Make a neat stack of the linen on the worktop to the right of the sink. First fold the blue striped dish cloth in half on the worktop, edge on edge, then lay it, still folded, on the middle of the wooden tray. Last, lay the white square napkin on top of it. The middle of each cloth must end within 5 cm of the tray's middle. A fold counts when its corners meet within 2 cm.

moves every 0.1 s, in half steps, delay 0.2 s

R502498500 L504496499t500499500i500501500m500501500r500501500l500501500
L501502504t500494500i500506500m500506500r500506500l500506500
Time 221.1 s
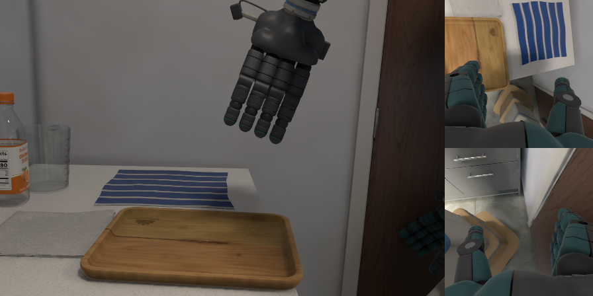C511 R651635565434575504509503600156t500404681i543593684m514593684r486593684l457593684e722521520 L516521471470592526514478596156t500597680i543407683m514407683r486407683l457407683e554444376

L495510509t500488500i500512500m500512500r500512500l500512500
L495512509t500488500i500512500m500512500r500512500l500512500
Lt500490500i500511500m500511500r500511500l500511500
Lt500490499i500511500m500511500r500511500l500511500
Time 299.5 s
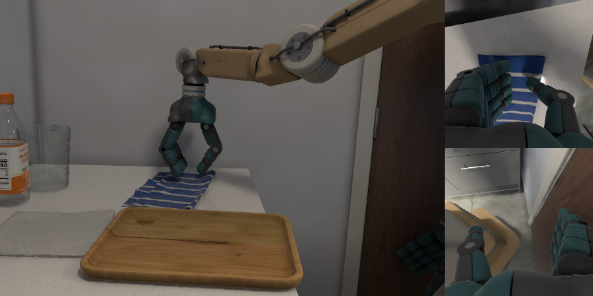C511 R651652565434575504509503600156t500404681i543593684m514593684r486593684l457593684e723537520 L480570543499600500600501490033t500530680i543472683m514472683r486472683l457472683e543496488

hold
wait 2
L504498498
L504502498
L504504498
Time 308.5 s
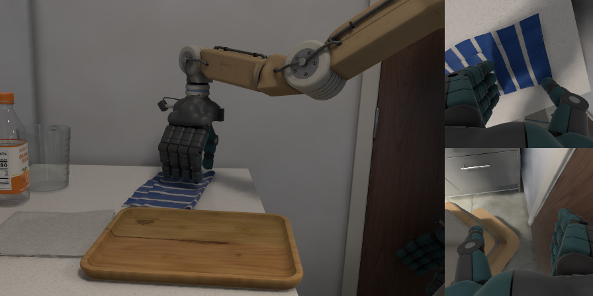C511 R651652565434575504509503600156t500404681i543593684m514593684r486593684l457593684e722537520 L483570536500600500546500589102t500565680i543438684m514438684r486438684l457438684e545504481

hold
L504500499
L504506499
L502508498
L502506498
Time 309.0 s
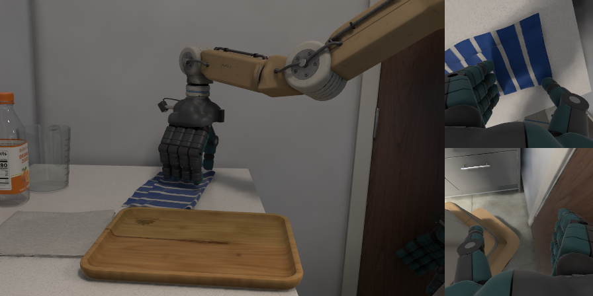C511 R651652565434575504509503600156t500404681i543593684m514593684r486593684l457593684e722537520 L484570536500600500546500589102t500566680i543438684m514438684r486438684l457438684e545504481

L502506500
L504506498
L504506498
L502506498
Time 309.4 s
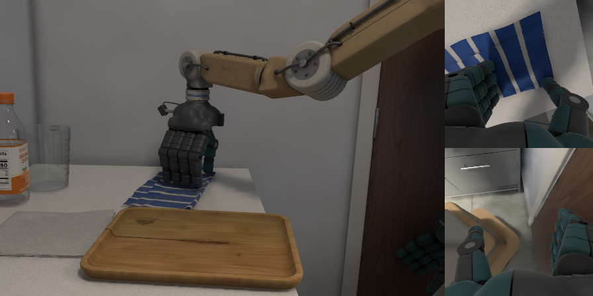C511 R651652565434575504509503600156t500404681i543593684m514593684r486593684l457593684e722537520 L483573536500600500546500589102t500566680i543438684m514438684r486438684l457438684e545504481

L502508500
L502506498
L504496498
hold
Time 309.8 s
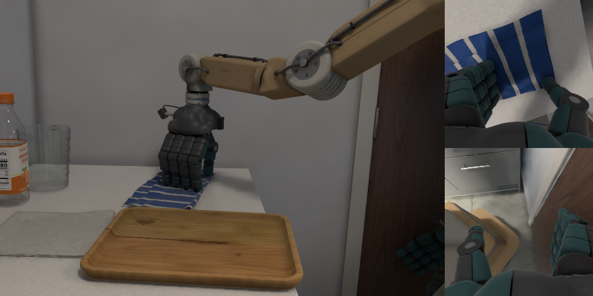C511 R651652565434575504509503600156t500404681i543593684m514593684r486593684l457593684e722537520 L483574536500600500546500589103t500566680i543437683m514437683r486437683l457437683e545504482

hold
hold
hold
hold
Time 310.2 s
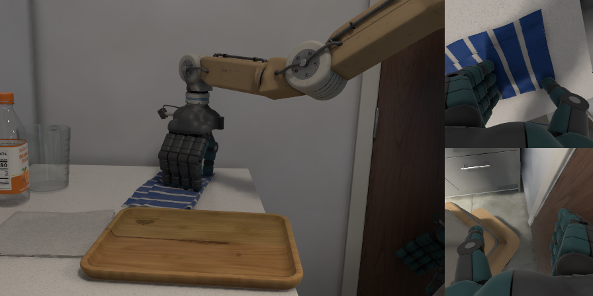C511 R651652566434575504509503600156t500404681i543593684m514593684r486593684l457593684e722537520 L483574536500600500546500589103t500566680i543437683m514437683r486437683l457437683e545504481

L508498497
L516498498
L526500499
L536500499
L546500498
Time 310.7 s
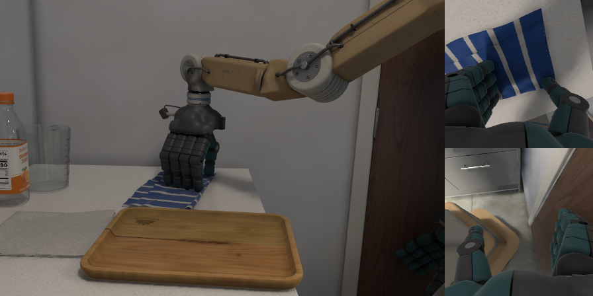C511 R651652565434575504509503600156t500404681i543593684m514593684r486593684l457593684e722537520 L485574536500600500546500589103t500566680i543437683m514437683r486437683l457437683e547507480

L548502500
L546502500
L546502498
L542502499
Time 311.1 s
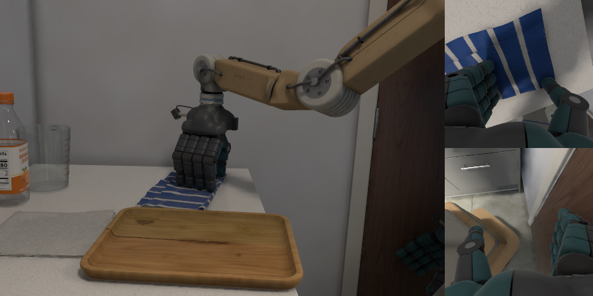C511 R651652565434575504509503600156t500404681i543593684m514593684r486593684l457593684e722537520 L494574536499600500546500589103t500566680i543437683m514437683r486437683l457437683e553514477

L532502500
L520502499
L510502499
hold
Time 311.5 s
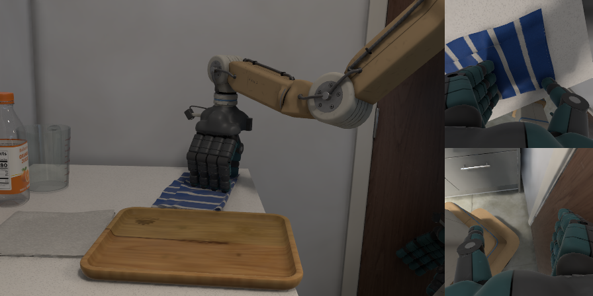C511 R651652566434575504509503600156t500404681i543593684m514593684r486593684l457593684e722537520 L501574536500600500546500589103t500566680i543437683m514437683r486437683l457437683e557518476

hold
L503482496500504502500
L503460496503508506500t500497500i500503500m500503500r500503500l500502500
L498452500505518505500t500494500
L494460501502528504500t500487500i500505500m500505500r500505500l500505500
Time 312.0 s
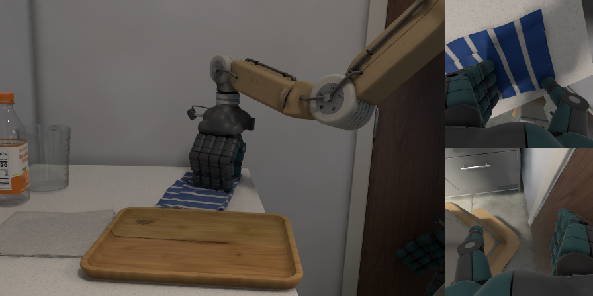C511 R651652566434575504509503600156t500404681i543593684m514593684r486593684l457593684e722537520 L502572536499600501548500588103t500566680i543437683m514437683r486437683l457437683e558519475

L490472503501530504500t500498500i500502500m500502500r500502500l500502500
L490482503500528502500t500497500i500502500m500502500r500502500l500502500
L490488503500526502500t500489500i500506500m500506500r500506500l500506500
L490488501500526502500t500495500i500505500m500505500r500505500l500505500
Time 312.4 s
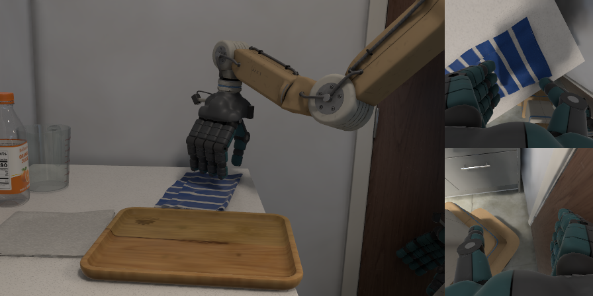C511 R651652565434575504509503600156t500404681i543593684m514593684r486593684l457593684e722537520 L500565537496600503564500577092t500559680i543441683m514441683r486441683l457441683e556518475

L490490501498528502500t500497500i500505500m500505500r500505500l500505500
L490490503498526502500t500497500i500502500m500502500r500502500l500502500
L492492503500526500500t500488499i500505500m500505500r500505500l500505500
L492492501500526500500t500495500
